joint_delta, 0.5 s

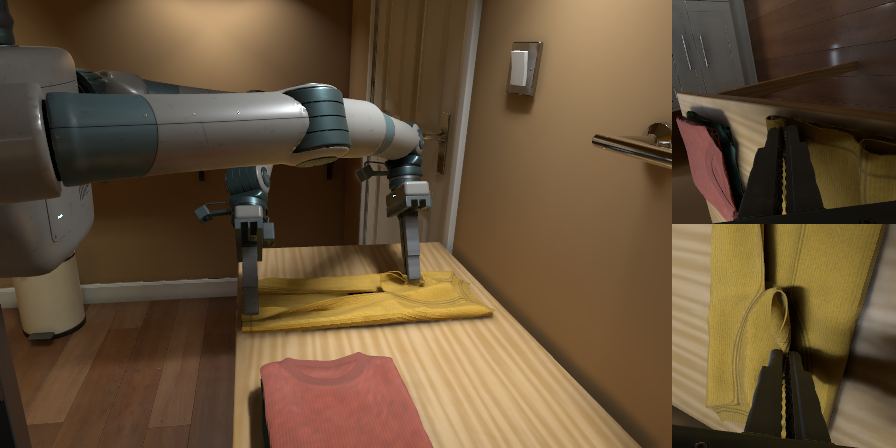R joints 93 -16 -113 41 -86 99 -125, 694 45 816, 1 -47 -88, -1 88 -47, 4. L joints 83 39 -111 137 50 -29 113, 389 -34 803, 0 -77 -64, 0 64 -77, 4. Torso joints 594. Base. Camera 394 -762 1215, 17 93 -34, 99 -17 3

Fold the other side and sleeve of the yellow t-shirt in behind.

R501504500506500499502502 L498497502499498498502501 B500500500
